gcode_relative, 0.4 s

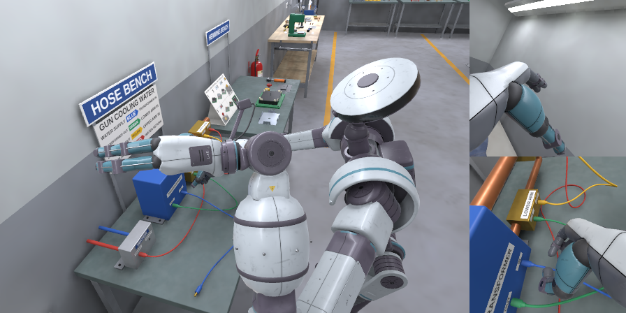R 761 -126 122, 57 29 -77, -10 -91 -41, 14, tips 24 34 133, 26 83 135, 9 54 92. L 568 493 754, 95 -16 -28, -27 -87 -41, 119, tips 21 14 152, 30 -130 154, 6 -130 154. Base. Camera 255 886 1058, 23 -79 -57, -97 -26 -4

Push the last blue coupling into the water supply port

T1 G91 G1 X-6.8 Y15.2 Z0.8 A-1.1 B0.1 C3.2 S13.7
T1 M100 (middle) 0.0 -0.4 1.1
